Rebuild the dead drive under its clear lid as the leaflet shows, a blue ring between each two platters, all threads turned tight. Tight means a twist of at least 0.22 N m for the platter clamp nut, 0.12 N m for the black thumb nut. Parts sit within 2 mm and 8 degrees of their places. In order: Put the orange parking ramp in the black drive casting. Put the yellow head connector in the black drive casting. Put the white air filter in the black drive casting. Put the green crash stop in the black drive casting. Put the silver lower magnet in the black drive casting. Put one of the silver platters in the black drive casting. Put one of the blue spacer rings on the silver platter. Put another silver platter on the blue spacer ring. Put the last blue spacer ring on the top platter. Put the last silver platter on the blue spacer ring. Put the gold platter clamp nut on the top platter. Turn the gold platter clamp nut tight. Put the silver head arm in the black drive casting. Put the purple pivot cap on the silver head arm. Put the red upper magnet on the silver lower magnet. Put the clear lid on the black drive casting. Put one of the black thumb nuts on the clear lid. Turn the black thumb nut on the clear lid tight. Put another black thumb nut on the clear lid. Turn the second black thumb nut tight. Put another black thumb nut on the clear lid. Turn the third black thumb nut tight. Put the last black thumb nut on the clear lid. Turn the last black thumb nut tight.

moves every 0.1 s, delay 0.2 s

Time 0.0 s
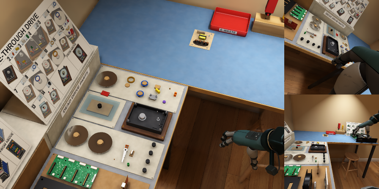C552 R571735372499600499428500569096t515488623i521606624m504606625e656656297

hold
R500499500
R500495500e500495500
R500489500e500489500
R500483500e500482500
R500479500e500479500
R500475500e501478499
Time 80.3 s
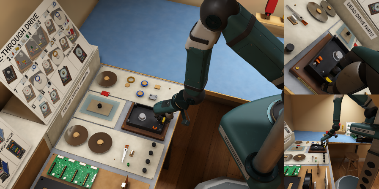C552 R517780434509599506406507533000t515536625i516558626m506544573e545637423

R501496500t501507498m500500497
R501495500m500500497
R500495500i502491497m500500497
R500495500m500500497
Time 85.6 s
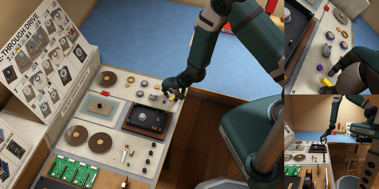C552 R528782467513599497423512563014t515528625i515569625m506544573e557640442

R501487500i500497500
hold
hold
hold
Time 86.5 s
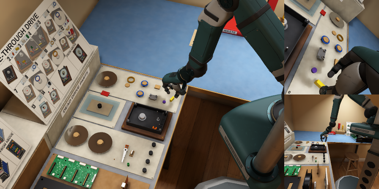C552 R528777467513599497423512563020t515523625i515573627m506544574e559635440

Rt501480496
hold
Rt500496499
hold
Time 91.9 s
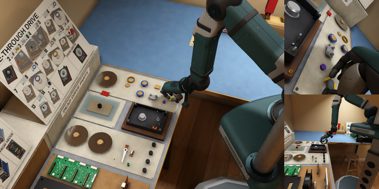C552 R527787467507599510418500558000t517536607i519555608m506543574e554646444

Rt501502498i501498498m500500498
Ri501498498m500500497
R500499500t500503499i500497499m500500497
R500494499500499500500m500500497
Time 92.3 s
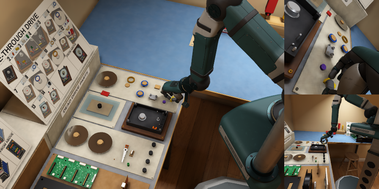C552 R527787467507599510418500558000t518535606i519554608m506544573e554646444

R499489498m500500497
R498488497499499499500m500500497
R497489494498499498500
R495485488497497497500m500500497
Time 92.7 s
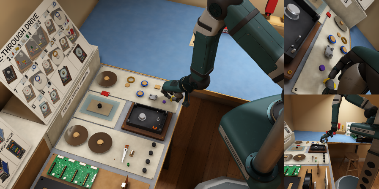C552 R527784466507599510418500557000t518535607i519554608m506544569e555643442

R492478481495496496500
R488476473493494493500
R485480468492492492500
R486487471493493493500
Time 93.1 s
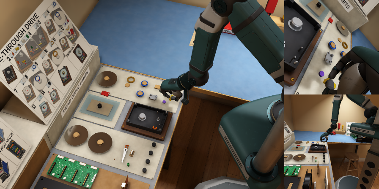C552 R525777460511599505416507553000t518535607i519554608m506544566e556634435

R489494477495495494500
R492498483496496496500
R493500485497497496500
R490502480496495495500
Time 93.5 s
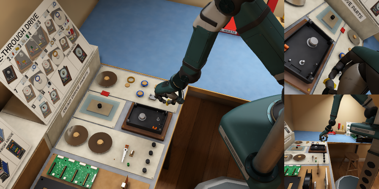C552 R520773449521598498412520544000t517535607i519554608m506544566e555630428

R487505473495494493500
R487510472495494492500
R489512476495494493500
R493510484497496496500
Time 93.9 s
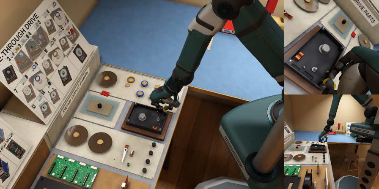C552 R517774441529596494412529536000t517535607i519554608m506544566e550631423

R496507491
R498504497
R500502499500500500500
hold
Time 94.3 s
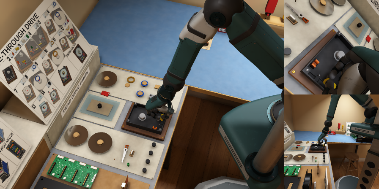C552 R514778435534594492412535531000t517535607i519554608m506544566e547634422

hold
hold
R501502499
R503505499500501501500
R503507499
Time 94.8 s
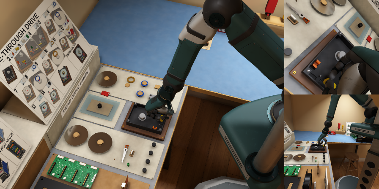C552 R514778435534594492412535531000t517535607i519554608m506544566e547635422

R501507500500500501500
hold
hold
hold
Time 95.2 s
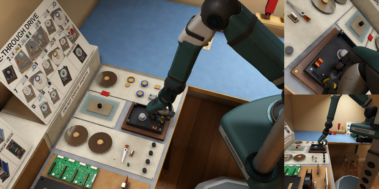C552 R515781435533594493412534532000t517535607i519554608m506544566e546636422

R501501500
R501503500
R500503501500500500500
R500502501
hold
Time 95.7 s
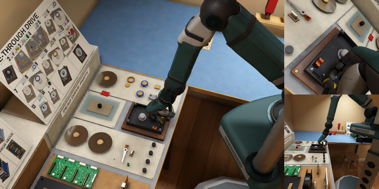C552 R515781435533594493412534532000t517535607i519554608m506544566e545637423

hold
hold
Rt500502499i500498499
Rt501500500i500499500
Rt500498500i500502500
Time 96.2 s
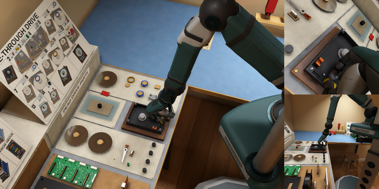C552 R515782435533594493412534532000t517535607i519554608m506544566e545637423

Rt500495500i499505500
hold
hold
Ri500502500
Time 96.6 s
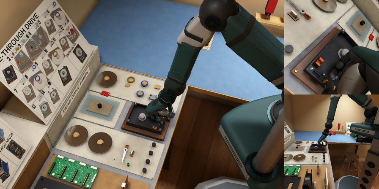C552 R515782435533594493411534532004t518531607i518558609m506544566e545637423

Rt500502500i500503499m500500502
Rt500503500i500502499m500501504
Rt500503499m500500506
R500497500t500502500m500500502
R500492500500500501500t500501500m500500502
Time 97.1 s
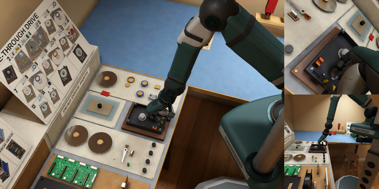C552 R515782435533594493411534532005t517532607i518561608m506544569e545637423

R503490500501502504500m500500502
R507493499503505510500
R509497499504507514500m500500502
R510500499505508515500m500500502
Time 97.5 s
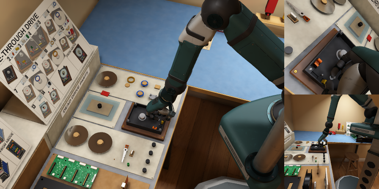C552 R516779435530595493411530534004t518534607i518561608m506544572e547634422

R510500500504507515500
R509500500504506514500
R506500500503504510500
R503500500501502505500
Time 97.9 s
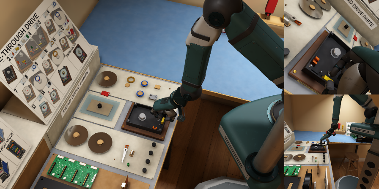C552 R519779435508600497411509545003t518534606i518561608m506543574e547636424

hold
hold
R501506500
R501511500
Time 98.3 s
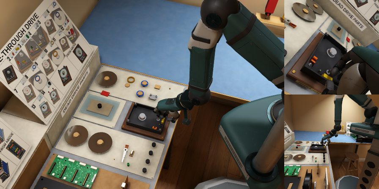C552 R519779435501600499412502547003t518534606i518561608m506543574e546637425

R500512500
R500511500
R501512500
R502514499i499501503
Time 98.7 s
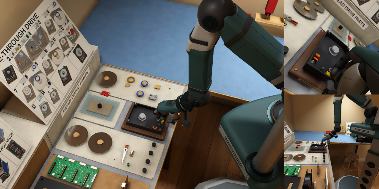C552 R519782435501600499412501547003t518534606i519560606m506543574e544641426

R503514499i499503505
R503512499i499503506
R503506499i498504507
R503499499i498505507
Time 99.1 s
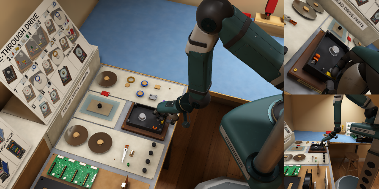C552 R519783435499600500412499548002t517534606i519558604m506543574e543642426

R503493499i498505507
R502489500
R500491501
Ri500499498
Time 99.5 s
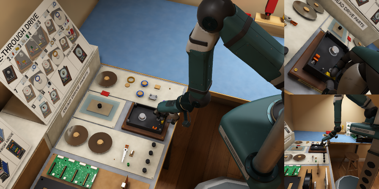C552 R520780434501600499412501547004t517534606i517562611m506543574e545639425

Ri501497496
hold
R500499500
R497497497500499500500
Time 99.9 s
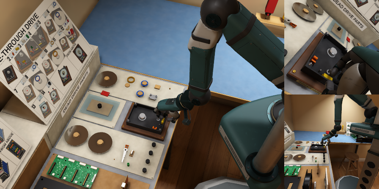C552 R519779435502600499412502547004t518534606i518561609m506543574e546637425

R491494492500497500500
R482494483500493500500
R473496475500490501500
R465501468500488501500
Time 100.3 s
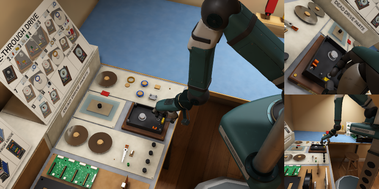C552 R516777431502600499410502543004t518534607i518561608m506543574e546636421

R460505464500488501500
R458508462500488501500
R459509462500488501500
R463509465500490501500
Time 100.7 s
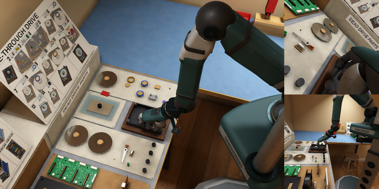C552 R501779418501600500404501528004t518534607i518561608m506543574e540638411

R469510471500492501500
R477510478500495501500
R485509484500496500500
R493506491
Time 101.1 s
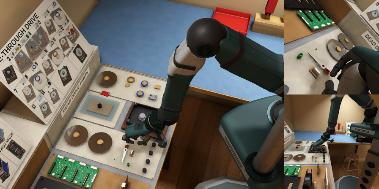C552 R487783407500600500401500516004t518534607i518561608m506543574e535644403

hold
hold
R500500499
hold
hold
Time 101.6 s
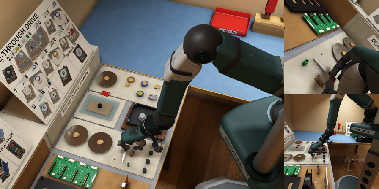C552 R486784405500600500401500514004t518534607i518561608m506543574e534645402

R500502497
R500504495500499500500
R499506496
R499507498
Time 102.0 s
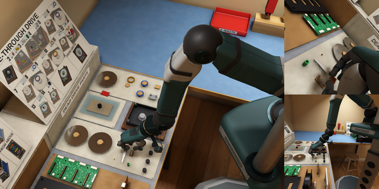C552 R485785404500600500401500514004t518534607i518561608m506543574e533646401

R500506499
hold
R501500500
hold
